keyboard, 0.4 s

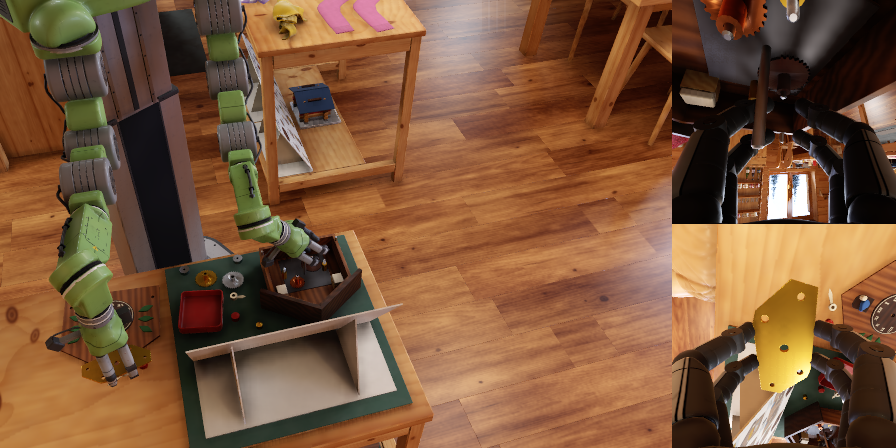R -383 1057 647, 0 100 0, -54 0 84, 51, tips 19 -33 146, 18 34 146, -18 34 146, -18 -34 146. L -18 1204 1075, 52 76 39, -59 0 81, 19, tips 18 17 147, 18 -17 147, -18 -17 147, -18 17 147. Base. Camera 1277, 2 72 69, 100 -3 0

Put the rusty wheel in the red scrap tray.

R> x15 L> a1 f15
